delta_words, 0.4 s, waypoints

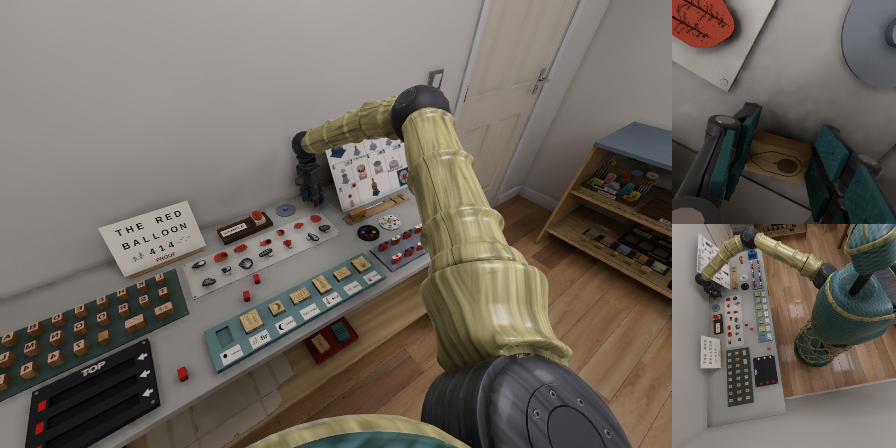R -90 654 933, 7 100 7, -75 0 66, 49. Base. Head -40 40. Camera 682, 0 65 76, 100 0 0

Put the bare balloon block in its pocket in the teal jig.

R left 2 up 52 near 8 close 9 B500500500
